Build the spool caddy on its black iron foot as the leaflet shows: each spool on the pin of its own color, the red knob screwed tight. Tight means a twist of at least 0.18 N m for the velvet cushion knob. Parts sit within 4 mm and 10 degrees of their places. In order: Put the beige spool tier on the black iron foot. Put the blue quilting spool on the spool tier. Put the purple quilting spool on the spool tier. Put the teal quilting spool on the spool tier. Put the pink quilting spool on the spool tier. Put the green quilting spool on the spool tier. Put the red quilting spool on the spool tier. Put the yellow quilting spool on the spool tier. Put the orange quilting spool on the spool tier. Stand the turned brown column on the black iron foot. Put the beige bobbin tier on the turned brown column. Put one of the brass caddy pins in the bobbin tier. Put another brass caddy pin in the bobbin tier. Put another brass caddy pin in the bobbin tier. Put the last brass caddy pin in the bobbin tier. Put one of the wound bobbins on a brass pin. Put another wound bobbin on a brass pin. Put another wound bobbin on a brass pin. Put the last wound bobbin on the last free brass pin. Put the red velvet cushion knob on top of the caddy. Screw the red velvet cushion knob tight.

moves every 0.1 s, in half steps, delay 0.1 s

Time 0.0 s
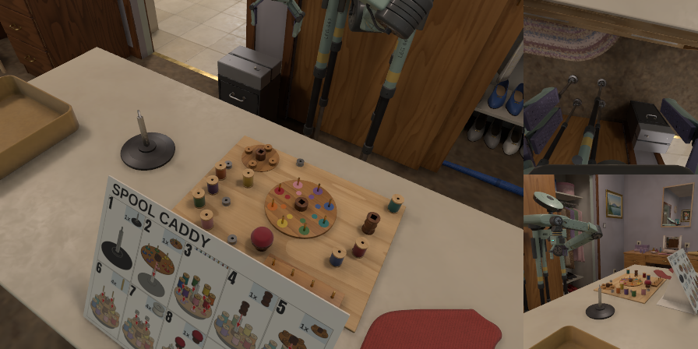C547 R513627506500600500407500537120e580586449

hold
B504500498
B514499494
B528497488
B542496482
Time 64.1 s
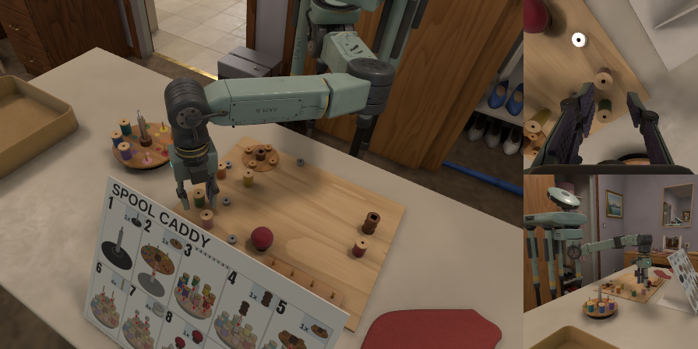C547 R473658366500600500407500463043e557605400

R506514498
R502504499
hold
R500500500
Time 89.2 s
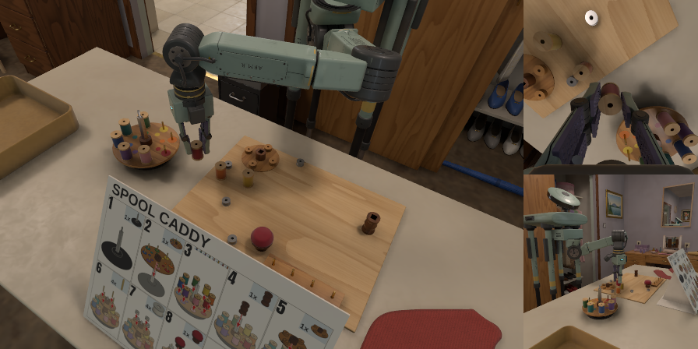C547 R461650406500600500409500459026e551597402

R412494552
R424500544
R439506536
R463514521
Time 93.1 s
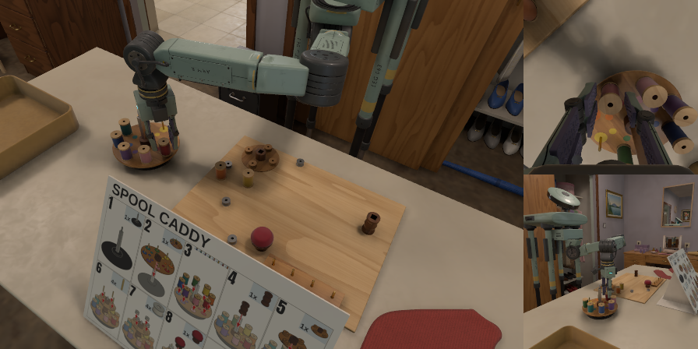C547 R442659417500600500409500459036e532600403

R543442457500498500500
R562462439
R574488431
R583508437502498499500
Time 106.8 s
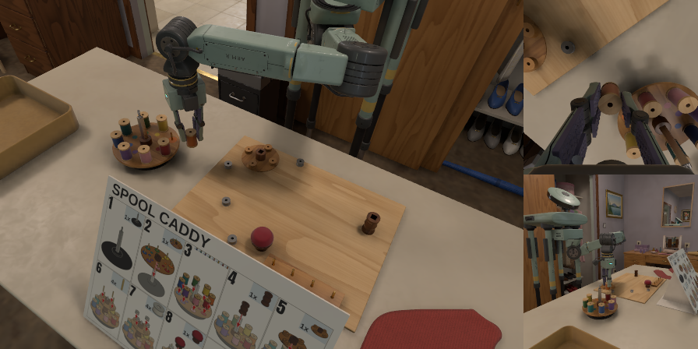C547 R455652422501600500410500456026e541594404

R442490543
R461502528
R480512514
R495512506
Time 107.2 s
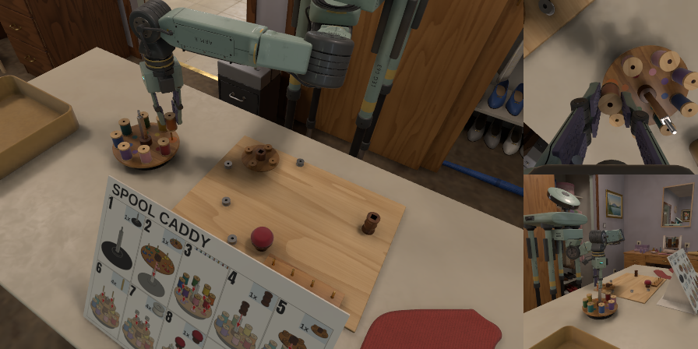C547 R444651430500600500410500456026e531593405

hold
hold
hold
R500502500
R500504503
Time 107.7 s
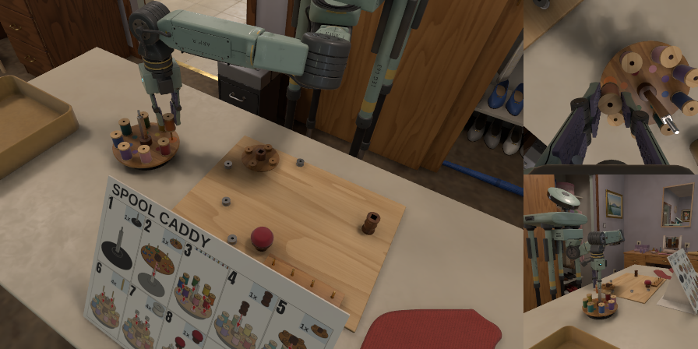C547 R444652430500600500410500456026e531594405

R500506503
R501508502
R500510500
R500512500
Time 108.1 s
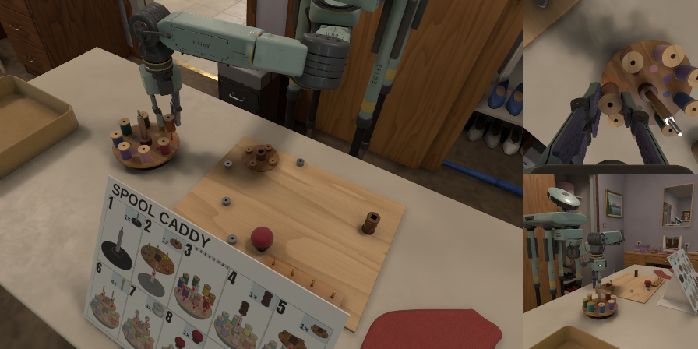C547 R444654431500600500410500456026e531594405

R500512500
R500510500
R500510500
R500512500
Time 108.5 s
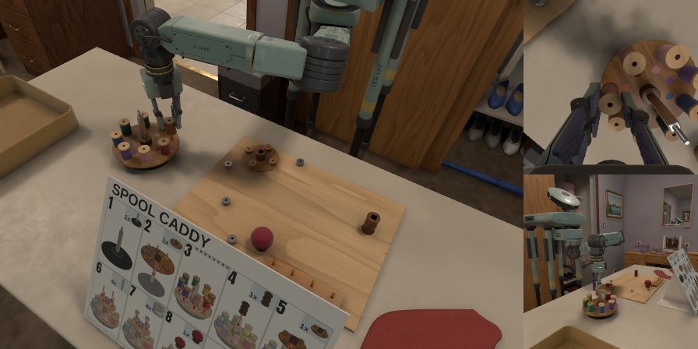C547 R444656431500600500410500456026e531596405

R500512500
R500510500
R500510500
R500510500
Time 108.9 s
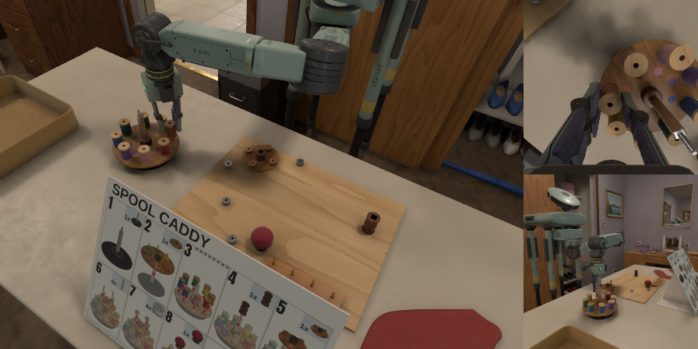C547 R444658431500600500410500456026e531597404

R500510500
R500510500
R500512500
R500512500
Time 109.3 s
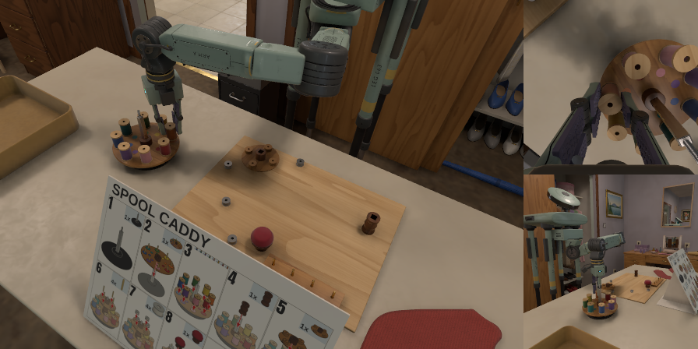C547 R444661431500600500410500456026e531598404

R500508500
hold
hold
hold
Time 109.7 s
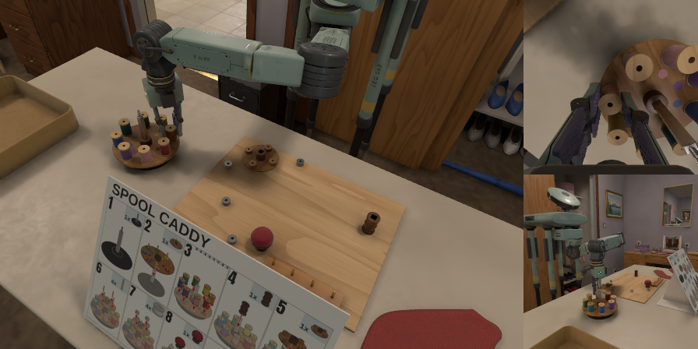C547 R444662431500600500410500456026e531598404

R500500497
R499500496
R499500496
hold
R500502500
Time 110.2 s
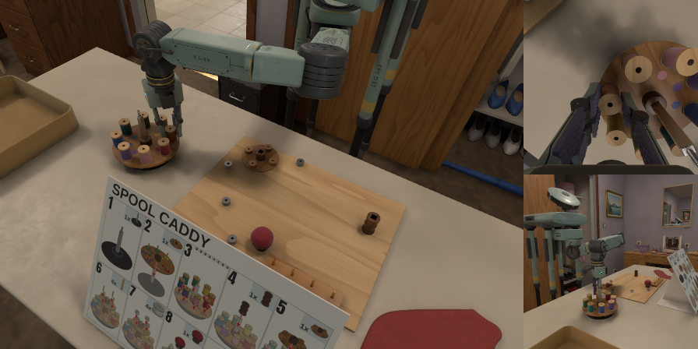C547 R444662430500600500410500456026e531598404

hold
hold
R500502500502500499510
hold
R500500500500500500500
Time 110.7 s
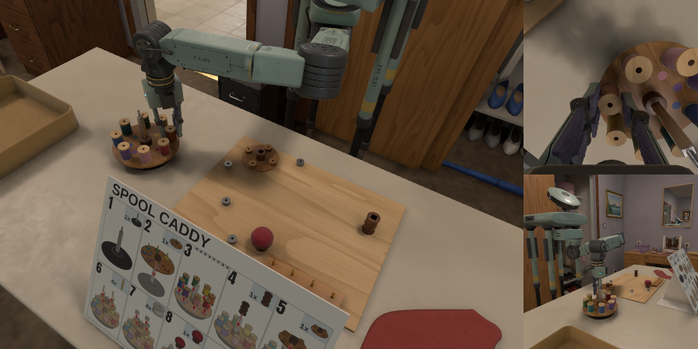C547 R444662430500600501410501456032e531599404

hold
hold
hold
R502482499
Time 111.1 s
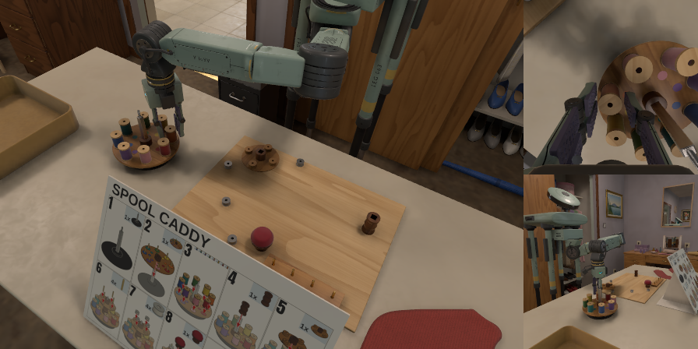C547 R444662430500600500410500456036e531598404

R507458495500500500508
R524438488
R543428477
R563442465
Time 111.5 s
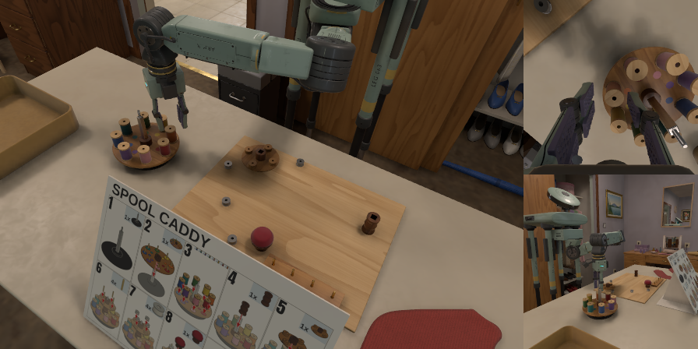C547 R451648427500600500410500456044e536593404

R582460457
R591478452
R593492451500498500500
R595504450
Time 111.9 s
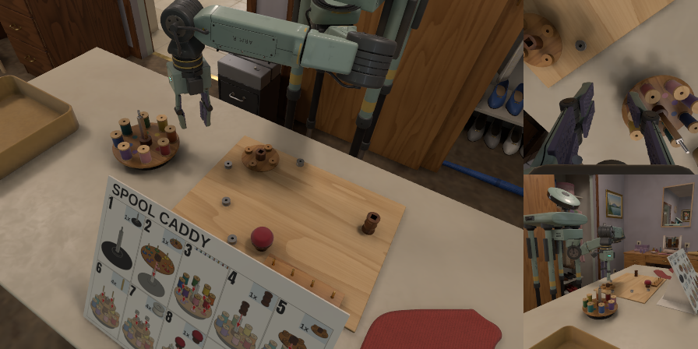C547 R468644418499600500410499456044e557592404

R596508449
R595510450
R593510451500498497500
R595510450
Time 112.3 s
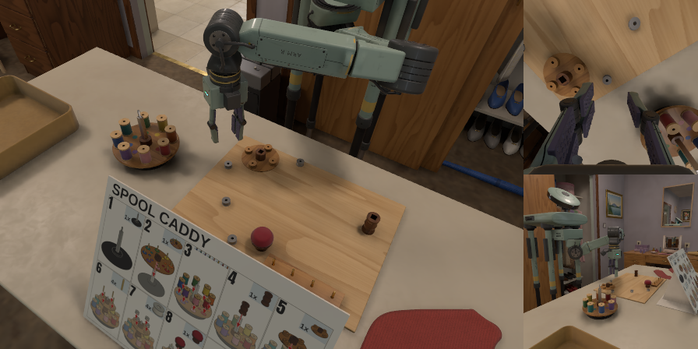C547 R488646407499600500411499455044e578596407

R595508450
R595508450
R592508450
R593510449
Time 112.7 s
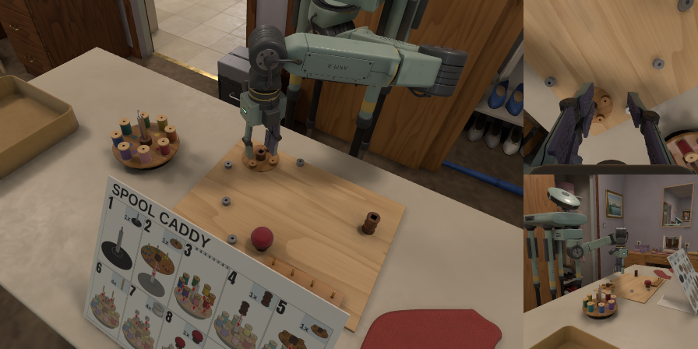C547 R509648397500600500411500455044e597601414

R593510451
R593508451
R593508451e555496547
R593510451499498498500e551480552
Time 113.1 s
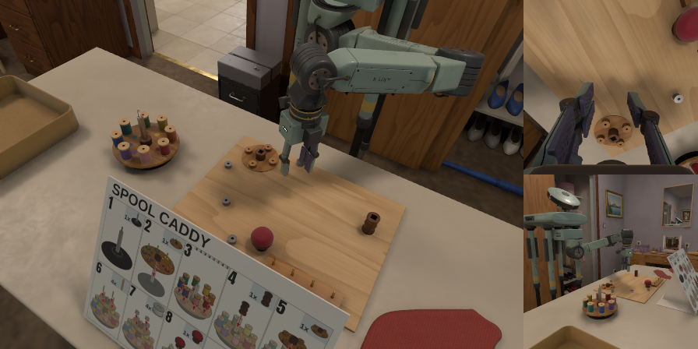C547 R529650386500600501411500455044e610604423

R593508451e545492546
R593508451e539510538
R595510450e533514533
R593512451
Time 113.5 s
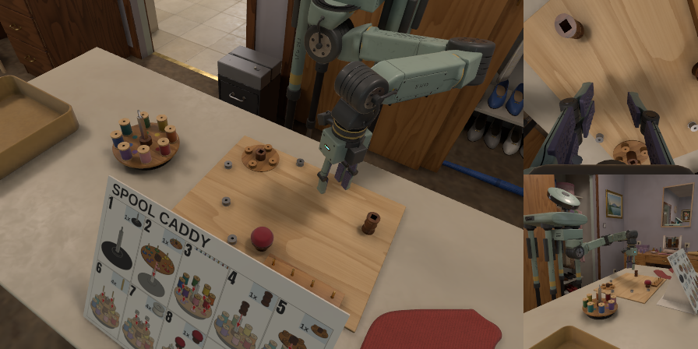C547 R549652376500600500411500454044e619605432

R589516452
R579518459500498500500
R560520467
R537522479
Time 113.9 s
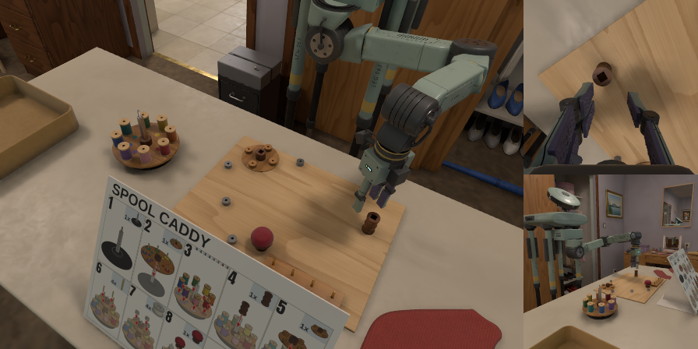C547 R566656367499600501412500453044e623608436

R519522489
hold
R500504500499500498500
hold
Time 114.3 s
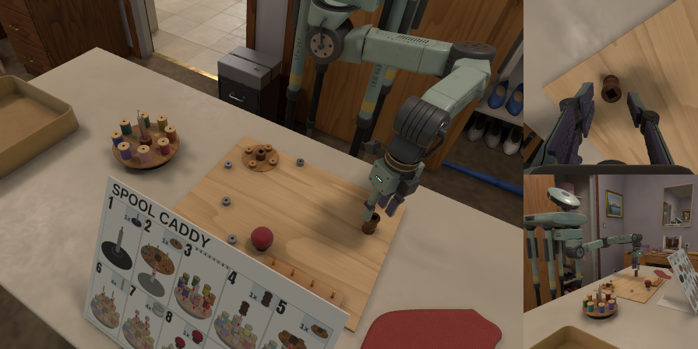C547 R569659366500600500411500453044e624610436

R500500500
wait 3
R501500502
hold
hold
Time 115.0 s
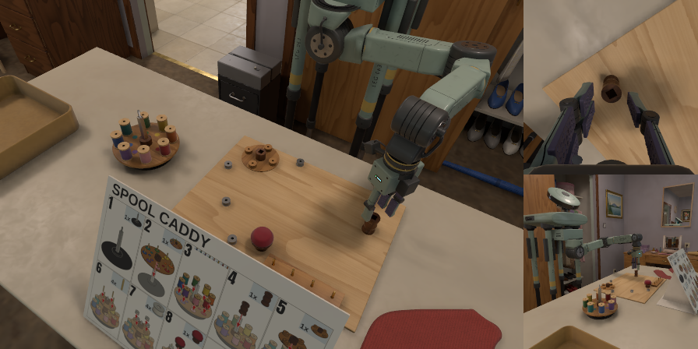C547 R569659366500600500411500453044e624610437

hold
R499512498
R499524496
R498530497
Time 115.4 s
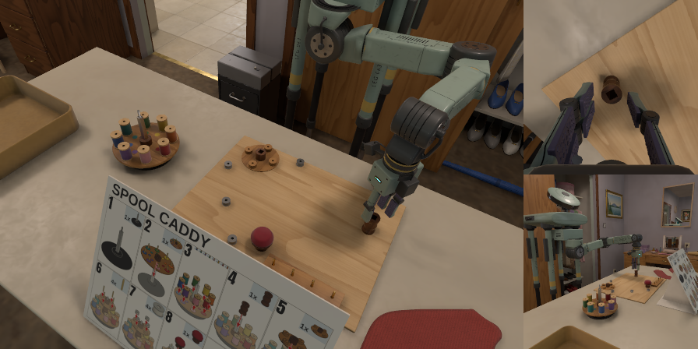C547 R569661366500600500411500453044e624611436

R499528498
R500520500
R500516500
R500510500
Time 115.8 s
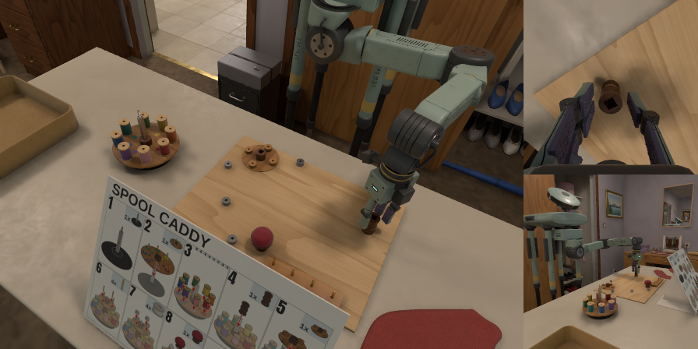C547 R569666365500600500411500453044e624613436

hold
hold
R500500500500500500477
hold
hold
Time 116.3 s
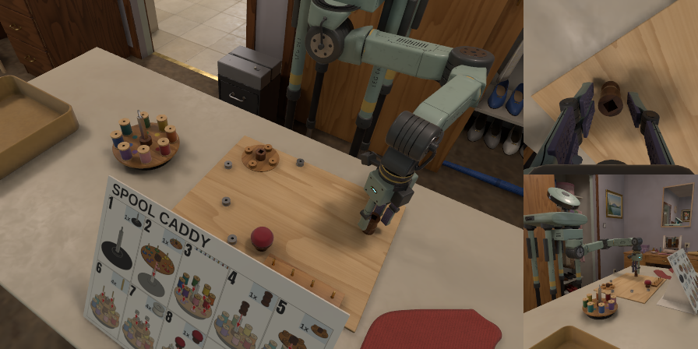C547 R569666365500600500411500453040e624613436

hold
hold
hold
hold
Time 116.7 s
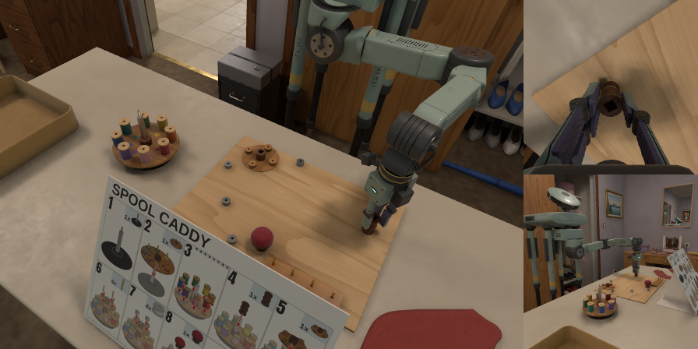C547 R569666365500600500411500453028e624613436

R500500500500500500490
hold
hold
hold
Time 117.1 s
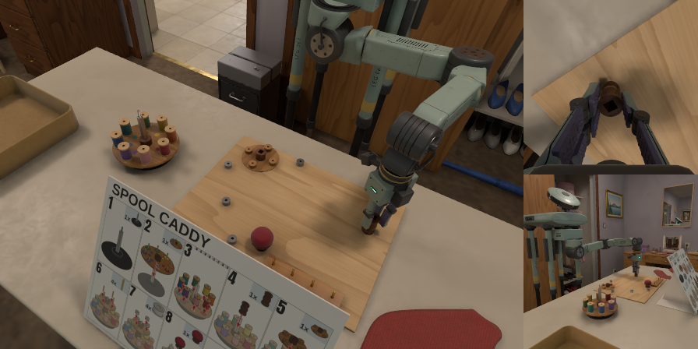C547 R569666365500600500411500453027e624613436

hold
R489486505
R476470512
R452464522
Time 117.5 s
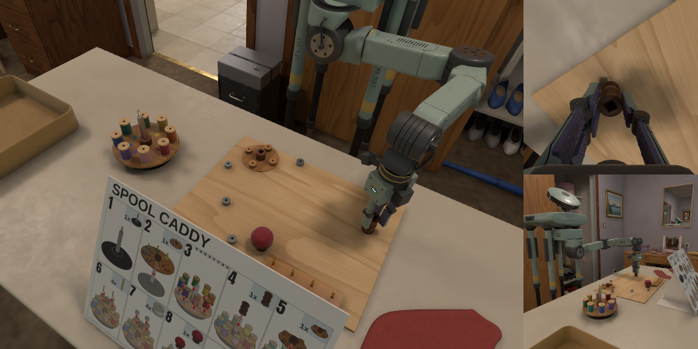C547 R567664366500600500412500453027e623612436

R427464532
R411466536
R407470539
R406472540501500502500
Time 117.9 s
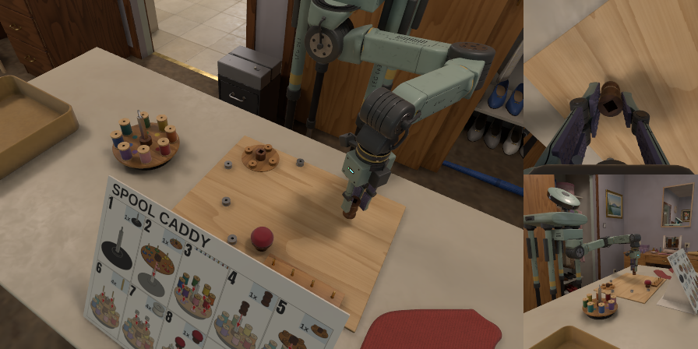C547 R551657373501600500412501453027e618607430

R405476543
R407476541
R407476541
R407476539
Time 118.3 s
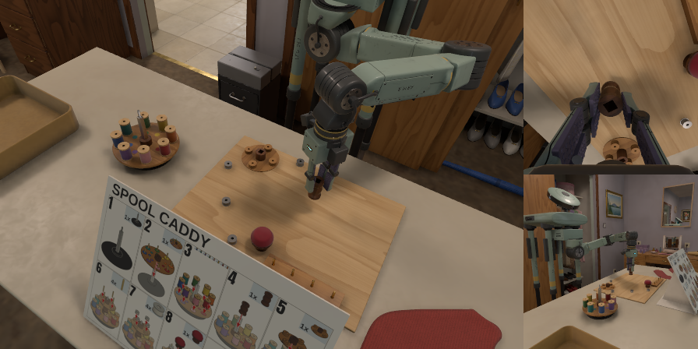C547 R531652381500600500412500453027e608602422

R407476539
R407476541
R405476543
R406476540
